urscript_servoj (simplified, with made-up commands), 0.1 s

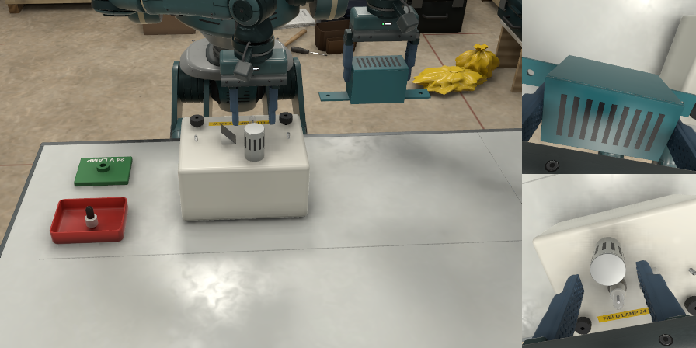R joints 107 3 -94 61 -73 96 -122, 522 14 207, 0 0 -100, -1 -100 0, 53. L joints 128 48 -111 97 116 -95 45, 449 246 248, 1 0 -100, -1 -100 0, 100. Torso joints 253. Base. Camera 1488 -36 790, -81 5 -59, 6 100 0
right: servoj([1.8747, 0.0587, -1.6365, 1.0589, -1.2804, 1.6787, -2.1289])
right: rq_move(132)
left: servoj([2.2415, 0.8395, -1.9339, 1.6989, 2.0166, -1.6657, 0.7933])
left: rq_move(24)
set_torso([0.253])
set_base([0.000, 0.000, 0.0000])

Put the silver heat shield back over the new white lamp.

right: servoj([1.8639, 0.0638, -1.6414, 1.0724, -1.2877, 1.6651, -2.1226])
left: servoj([2.2418, 0.8387, -1.9334, 1.6977, 2.0172, -1.6666, 0.7932])
left: rq_move(38)
